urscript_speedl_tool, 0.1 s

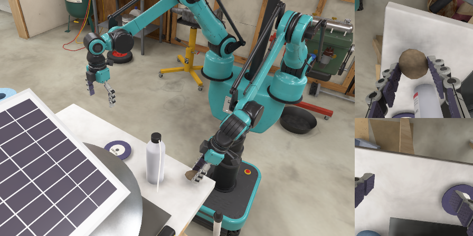R -272 709 954, 0 100 0, 80 0 -61, 116. L 126 790 651, -34 94 4, -12 0 -99, 47. Camera 1809, 4 63 77, 100 -7 0

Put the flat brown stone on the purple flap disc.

speedl(in_tool([0.000, 0.000, 0.000, 0.00, 0.00, 0.00]), a=5) # right
rq_move(0) # right
speedl(in_tool([-0.050, -0.039, 0.018, 0.00, 0.00, 0.00]), a=5) # left
rq_move(175) # left
